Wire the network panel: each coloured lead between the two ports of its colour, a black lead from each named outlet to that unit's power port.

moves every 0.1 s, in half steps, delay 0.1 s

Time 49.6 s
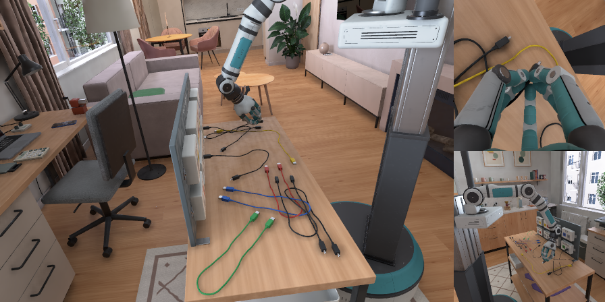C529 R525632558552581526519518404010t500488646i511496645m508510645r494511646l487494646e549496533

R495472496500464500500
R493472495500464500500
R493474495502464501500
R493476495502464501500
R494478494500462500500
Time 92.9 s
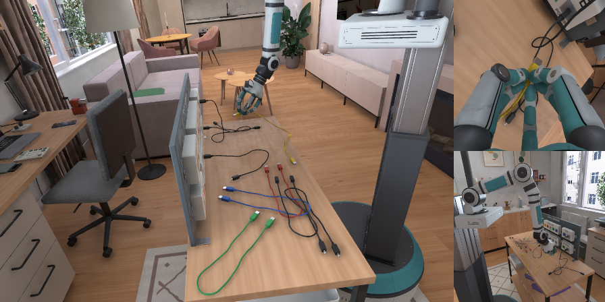C529 R510619557444580478488518598013t500486646i511496644m509512646r493512646l487495645e563470561

R544504448498462499500
R544508450500464500500
R541512451499464502500
R539516450498462499500
R537520450498462499500
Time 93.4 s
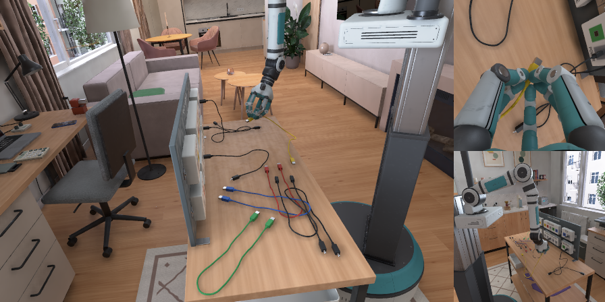C529 R522620542455580460455518587013t500486646i511496644m509512646r493512646l487495645e563470561

R536522454500464500500
R533524455500464500500
R531528456500462500500
R530530458500462500500
R530532460500464500500
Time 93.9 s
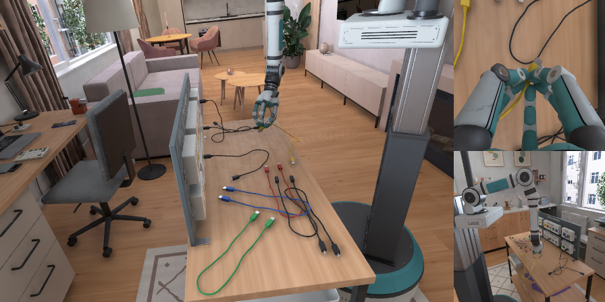C529 R531627529472580447427518566013t500486646i511496644m509512646r493512646l487495645e560476558

R526534463500464500500
R526538463498462499500
R522540468500464500500
R519542471500466500500
R516546474500472500500
